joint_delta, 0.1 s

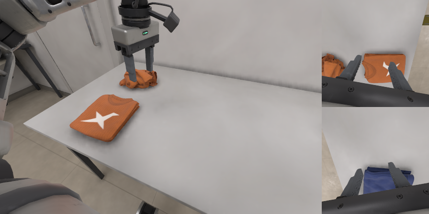R joints 124 59 -104 83 -75 107 -73, 450 -372 1043, 0 0 -100, 99 14 0, 59. L joints 116 48 -89 105 -72 106 -45, 408 210 1035, 6 5 -100, -97 24 -4, 63. Torso joints 316. Base. Head 22 42. Camera 118 31 1196, 69 28 -67, 37 -93 0

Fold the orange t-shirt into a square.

L484511501462456504354500 E499500
